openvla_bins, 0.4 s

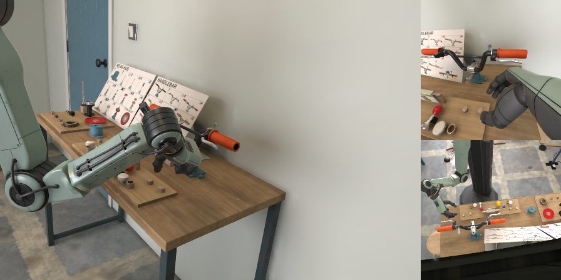R -117 75 888, -47 55 69, 80 -7 60, 46, tips 20 23 148, 31 89 150, 8 89 150, -13 48 80. Base. Camera 498, 11 -94 -33

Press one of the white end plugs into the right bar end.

60 114 160 101 96 64 104 128 128 128 128 128 128 128 128 128 128 128 128 128 128 128
